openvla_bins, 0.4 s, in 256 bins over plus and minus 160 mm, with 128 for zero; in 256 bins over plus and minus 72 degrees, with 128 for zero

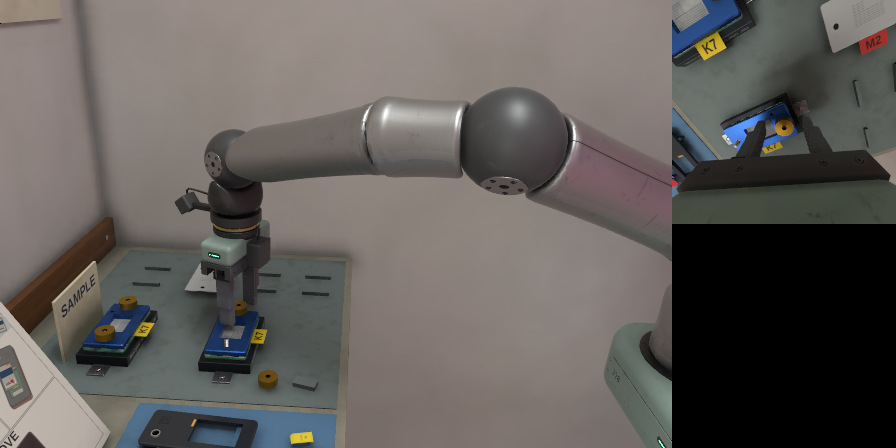R -142 120 816, -4 92 39, 38 -34 86, 52. Base. Camera 1337, 4 -92 -38

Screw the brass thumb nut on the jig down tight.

128 128 128 131 46 94 122 128 128 128
